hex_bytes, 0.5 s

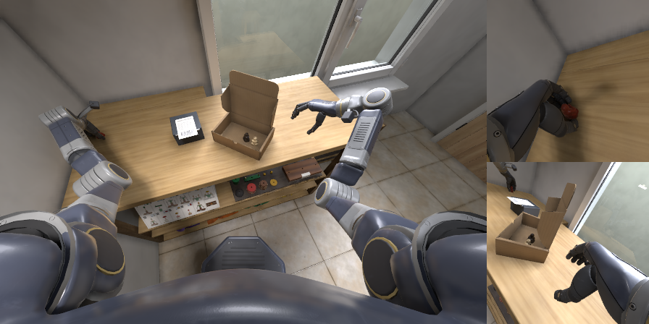R 236 472 475, -35 93 5, -65 -28 70, 72, tips 15 3 124, 21 90 126, 4 90 126, -13 91 121, -27 93 108. L -658 560 498, 1 99 14, 78 8 -62, 38, tips 15 -20 124, 21 -73 125, 4 -74 125, -12 -74 121, -27 -78 110. Base. Head 0 58. Camera 1377, 0 85 53, 100 0 0

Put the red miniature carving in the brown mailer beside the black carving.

8008008008008008003F1800800800800800800800800800800800800800800800800800800800800800C058027CC80180185280080185D800800866800801832800800800800800800
